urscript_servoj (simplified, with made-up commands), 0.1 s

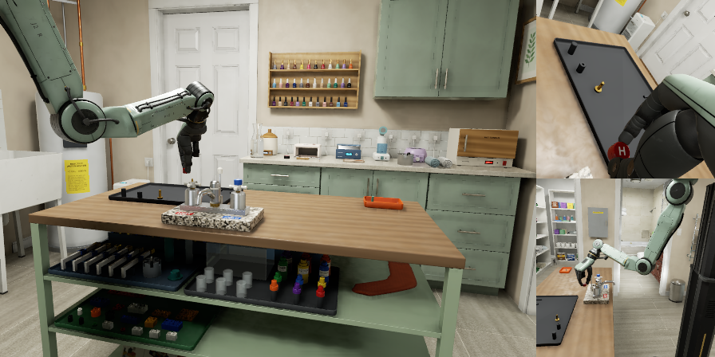R joints 20 14 95 35 -93 -62, 594 -54 977, 2 0 -100, 65 76 2, 9, tips 20 36 148, 21 74 150, 8 54 76, -14 51 68. Torso joints 796. Base. Camera -340 -804 1143, 89 42 -17, 43 -90 2
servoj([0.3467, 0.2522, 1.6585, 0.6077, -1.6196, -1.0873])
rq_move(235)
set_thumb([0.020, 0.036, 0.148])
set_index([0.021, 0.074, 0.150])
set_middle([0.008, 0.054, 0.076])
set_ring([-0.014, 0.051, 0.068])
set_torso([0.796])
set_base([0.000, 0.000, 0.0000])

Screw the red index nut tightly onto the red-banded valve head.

servoj([0.4493, 0.2686, 1.6825, 0.6565, -1.7913, -1.2289])
rq_move(255)
set_thumb([0.022, 0.049, 0.145])
set_index([0.023, 0.061, 0.146])
set_base([0.000, 0.000, -0.0002])
